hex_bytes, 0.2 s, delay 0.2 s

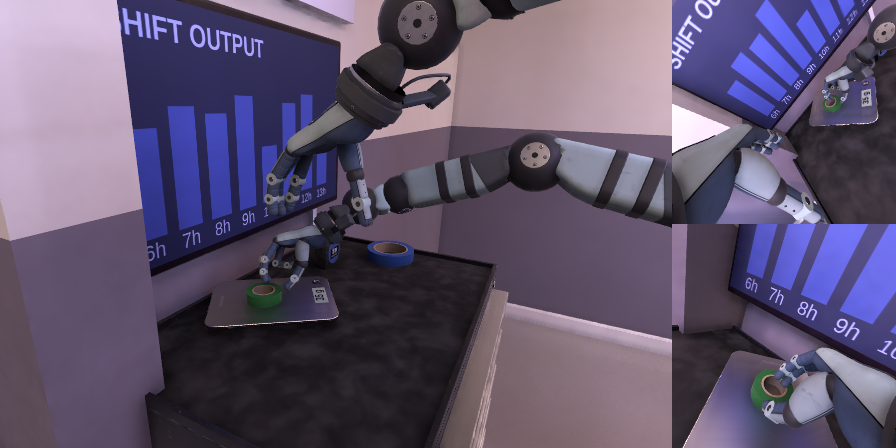R -96 301 640, -30 85 -43, -94 -19 28, 28, tips 13 19 104, 20 60 106, 5 60 105, -9 33 55. L -11 112 416, 0 100 0, 88 0 -47, 81, tips 13 10 103, 18 -89 104, 3 -89 105, -11 -90 102. Camera 357, 1 29 96, 100 -2 0

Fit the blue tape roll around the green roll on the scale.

6946C16B87FF7D18B3A588008008008008008008008008008008008008058067FD800800800000800800800800800800800800800800800800
